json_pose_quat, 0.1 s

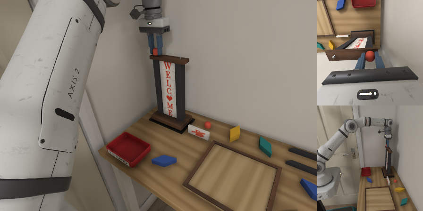R 702 228 327, 0 0 -100, 7 100 0, 27. Base. Camera 113 -180 526, 68 49 -54, 54 -84 -8
{"arm": {"position": [0.702, 0.228, 0.327], "rotation": [0.003, -0.034, -0.999, -0.001], "gripper": 0.027}, "base": [0.000, 0.000, 0.000]}

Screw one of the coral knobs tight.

{"arm": {"rotation": [0.002, -0.288, -0.957, -0.001], "gripper": 0.000}}
